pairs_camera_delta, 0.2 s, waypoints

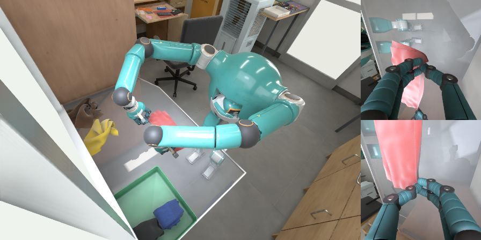R -179 -3 882, 20 37 91, -74 67 -11, 0, tips 0 -6 144, 12 2 146, -12 2 145. L -46 127 800, 18 31 93, -74 67 -8, 0, tips 0 6 146, 12 -5 147, -12 -3 147. Base. Camera 1574, 12 -61 -78

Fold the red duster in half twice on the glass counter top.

R: position x=-12 y=+8 z=-4 rotation rx=-0.3 ry=-0.2 rz=+0.3 thumb thumb_x=+0 thumb_y=+20 thumb_z=-12 index index_x=+0 index_y=-17 index_z=-9 middle middle_x=+0 middle_y=-15 middle_z=-9 | L: position x=-12 y=+8 z=-4 rotation rx=-0.2 ry=-0.1 rz=+0.1 grip=+1 thumb thumb_x=+0 thumb_y=-25 thumb_z=-14 index index_x=+0 index_y=+19 index_z=-9 middle middle_x=+0 middle_y=+20 middle_z=-10
